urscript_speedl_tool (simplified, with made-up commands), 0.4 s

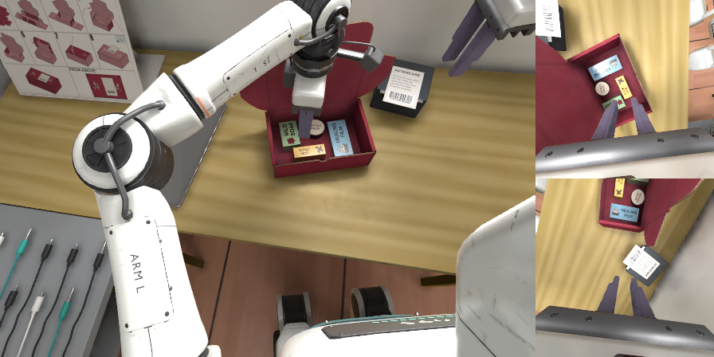R 324 433 410, 3 100 6, -12 -5 99, 26. L 41 506 334, -2 100 -2, -17 -2 -99, 32. Base. Camera 643, -7 92 39, 100 8 0

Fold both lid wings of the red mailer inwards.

right: speedl(in_tool([0.058, 0.029, -0.014, -0.06, -0.07, 0.02]), a=5)
right: rq_move(203)
left: speedl(in_tool([-0.073, 0.000, -0.060, -0.11, -0.12, 1.44]), a=5)
left: rq_move(203)
set_base([0.000, 0.000, 0.000])
